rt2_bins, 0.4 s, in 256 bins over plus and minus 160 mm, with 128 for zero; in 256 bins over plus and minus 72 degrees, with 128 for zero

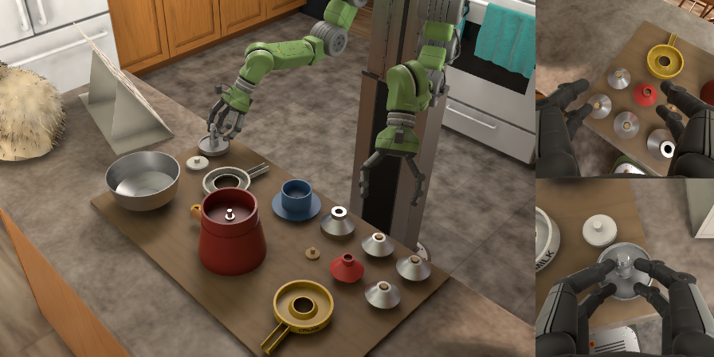R 505 -230 67, 59 -12 -80, -21 -98 0, 22, tips 18 -19 146, 18 19 146, -18 19 146, -18 -19 146. L 556 415 233, 55 33 -77, 51 -86 0, 89, tips 18 53 147, 18 -53 147, -18 -53 147, -18 53 147. Base. Camera 1410 928 1057, -54 -56 -63, -72 70 -1

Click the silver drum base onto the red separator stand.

0 128 128 128 128 128 128 232 128 131 128 128 124 128 128 124 128 128 132 128 128 128 128 128 128 128 74 128 128 128 128 128 128 128 128 128 128 128 128 128 128 128
